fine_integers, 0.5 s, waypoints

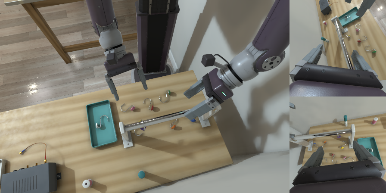R 440 -194 1046, 70 24 -68, 25 -97 -8, 94. L 522 -13 1083, 21 -65 -73, -83 27 -49, 94. Camera 681 -178 1557, -39 6 -92, 12 99 1
43962,-19396,104583,-27103,-2906,-11666,9399,52234,-1297,108300,14459,-23624,10712,9400

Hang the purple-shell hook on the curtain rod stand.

done
